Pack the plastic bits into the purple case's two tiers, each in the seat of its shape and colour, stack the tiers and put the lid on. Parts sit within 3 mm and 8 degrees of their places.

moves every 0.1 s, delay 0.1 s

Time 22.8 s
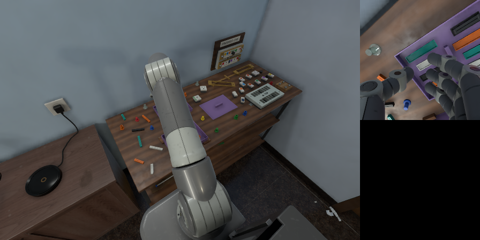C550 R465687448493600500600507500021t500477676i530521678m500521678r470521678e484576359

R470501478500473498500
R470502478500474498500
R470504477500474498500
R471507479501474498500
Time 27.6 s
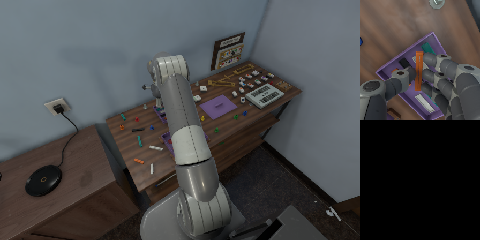C550 R472690449500600503503497600009t500481675i530513678m500513678r470513678e496575363

R539502523501476500500
R538504523501477501500
R534507519501479501500
R528510516501481500500
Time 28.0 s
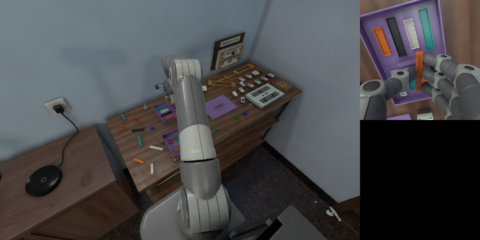C550 R490691459498600504468496595009t500481675i530513678m500513678r470513678e507582368

R518512511501485500500
R510512507501490500500
R505507503501495500500
hold
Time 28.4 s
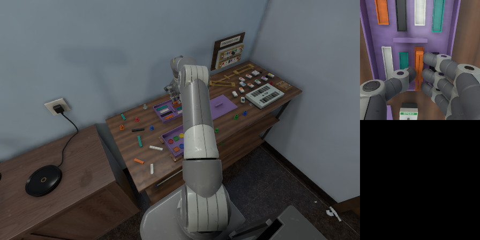C550 R497696463497600504450495586009t500481675i530513678m500513678r470513678e511588370

hold
hold
R499506500501501501500e505501500
R499511500503501501500
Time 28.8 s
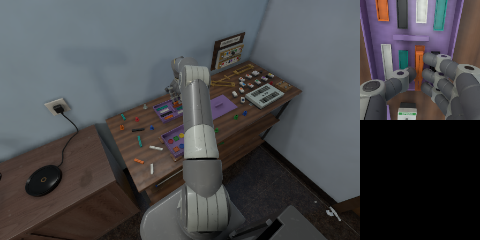C550 R497696463497600505449494586009t500481675i530513678m500513678r470513678e512588370

R500513499503501501500
R500511499502501501500
R500509500501501501500
R500506500
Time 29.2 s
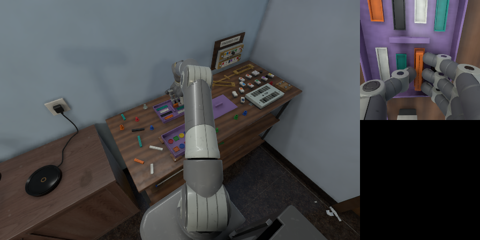C550 R497701463496600508451491587009t500481675i530513678m500513678r470513678e513588370

R500503500
R500502500t500507498i500496499m500497499r500496499
Rt500502500i500499500m500499500r500499500
R500501500t500499500i500501500m500501500r500501500
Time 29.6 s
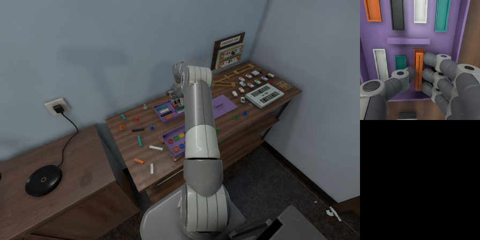C550 R497702463495600508451490587009t500481676i530513678m500514678r470514678e513589370

R500500499t500498500i500502500m500502500r500502500
R500499499t500496500i500503500m500503500r500503500
R500496500t500497500i500503500
R500494500t500497500
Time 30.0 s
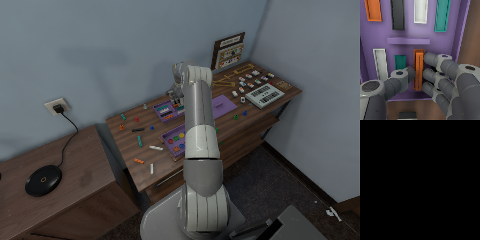C550 R497702463495600508451491587014t500479676i530516678m500516678r470516679e513588370

R500495500t500500499i500503500m500503500r500503500
Rt500501500i500503500r500503499
Rt500501500r500502499
hold
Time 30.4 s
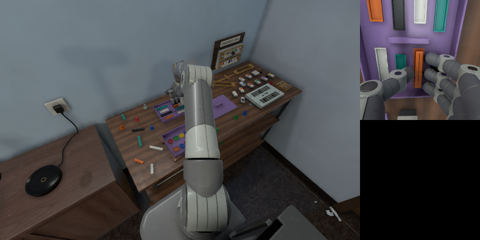C550 R497700463495600508451490587017t500478675i530519678m500519678r470519678e513587370

R500498500
R500492500
R499485499500501500500
R496479493500503500500
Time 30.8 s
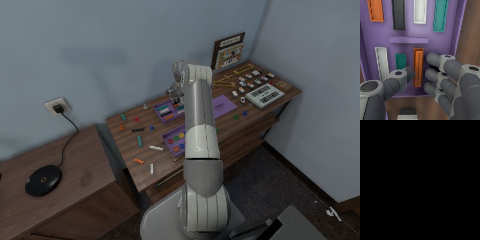C550 R497698463495600508451490587018t500478676i530520678m500519678r470519678e513585369

R492476484499506500500t500498500i500501500m500502500r500502500
R487478472499508499500
R481484462499509499500
R477490454498510500500
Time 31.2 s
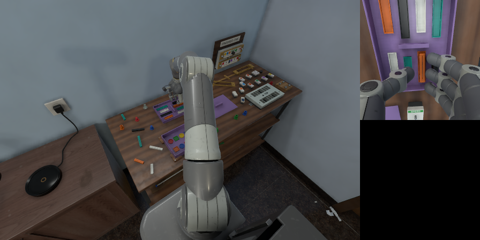C550 R492689454497600508460491591020t500477676i530520678m500521678r470521678e510570362

R476494451498511500500
R476497451498511499500
R476499451498510499500
R475500451498510500500
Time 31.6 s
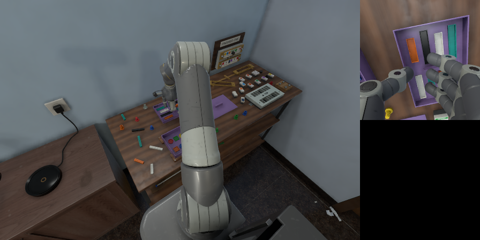C550 R481686433498600507475493597021t500477676i530520678m500521678r470521678e503556351

R476500451498511500500
R476500450498511500500
R475500450498510500500
R476500451498510499500
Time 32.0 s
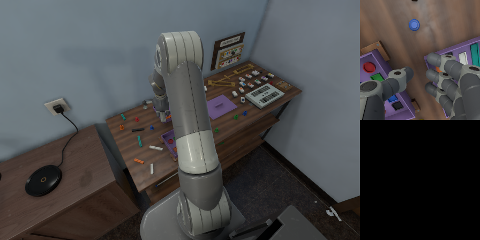C550 R471687411499600506492494600021t500477676i530520678m500521678r470521678e495547340

R476500451498511499500e487486478
R476500451498511500500e488487478
R476500451498510500500e486488477
R475500451498510500500
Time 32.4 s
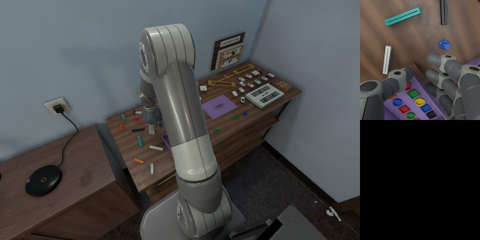C550 R460687389500600504508496600021t500477676i530520678m500521678r470521678e489541330

R475501450498511500500
R476503451499511500500
R477505452499510501500
R479509457498509501500
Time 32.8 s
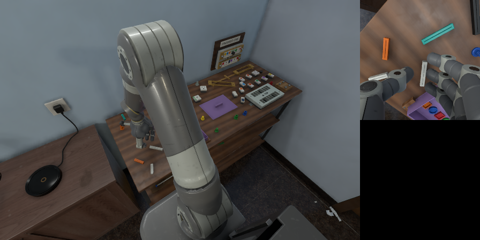C550 R449688367501600502524498597021t500477676i530520678m500521678r470521678e482537320

R483513465498508500500
R489516477499507500500
R494516487499505501500
R498510495
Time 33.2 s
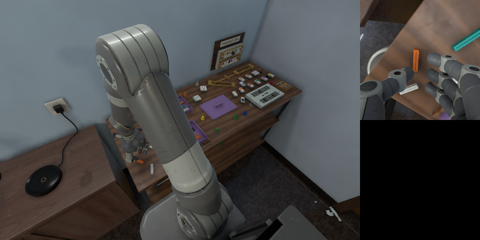C550 R442693354500600500536499593021t500477676i530520678m500521678r470521678e476539318

hold
R499499500500500500500
hold
hold
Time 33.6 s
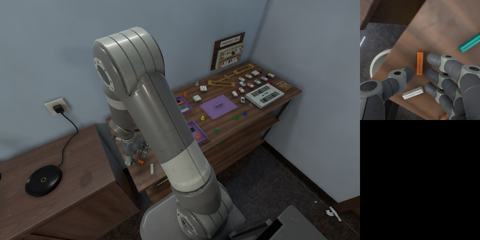C550 R442695353500600500537500593021t500477676i530520678m500521678r470521678e475540318

R501511501
R501521501
R500521501
R500515500
